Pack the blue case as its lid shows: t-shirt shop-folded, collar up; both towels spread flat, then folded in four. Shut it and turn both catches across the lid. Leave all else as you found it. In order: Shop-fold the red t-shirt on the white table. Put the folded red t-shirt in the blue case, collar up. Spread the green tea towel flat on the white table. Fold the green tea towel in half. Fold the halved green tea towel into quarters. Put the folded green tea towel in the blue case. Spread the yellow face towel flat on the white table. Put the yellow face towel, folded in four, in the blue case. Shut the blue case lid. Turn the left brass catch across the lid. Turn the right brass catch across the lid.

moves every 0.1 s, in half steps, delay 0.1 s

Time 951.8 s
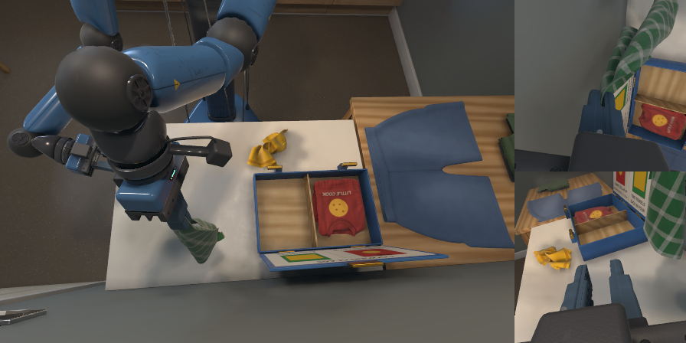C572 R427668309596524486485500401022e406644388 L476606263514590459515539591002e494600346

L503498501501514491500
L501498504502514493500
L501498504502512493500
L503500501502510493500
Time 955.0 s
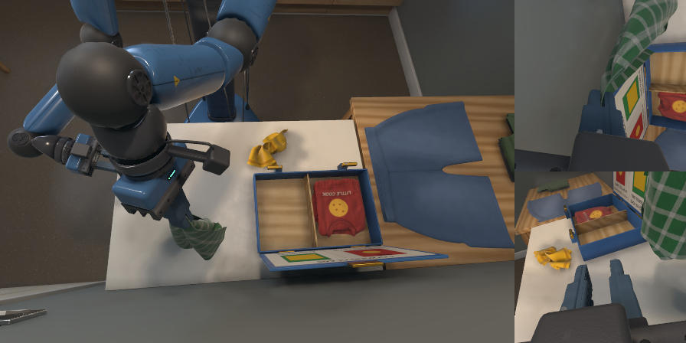C572 R427668309596524486485500401022e406644388 L477606263515590459535534587002e494601346

hold
hold
hold
hold
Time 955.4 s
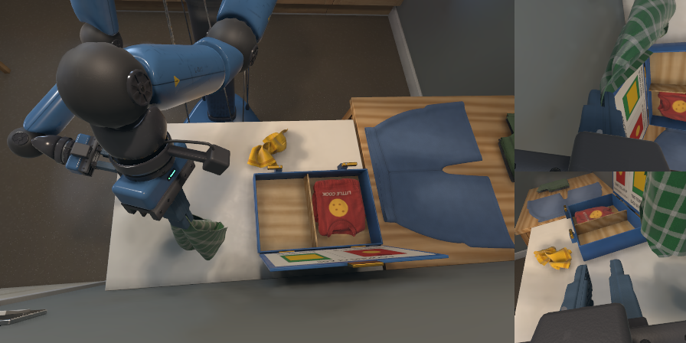C572 R427668309596524486485500401022e406644388 L477606263515590459535534587002e494601346

hold
hold
hold
hold
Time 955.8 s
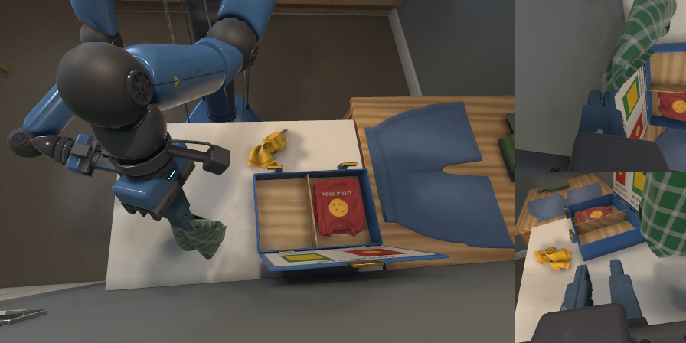C572 R427668309596524486485500401022e406644388 L477606263515590459535534587002e494601346

hold
hold
hold
hold
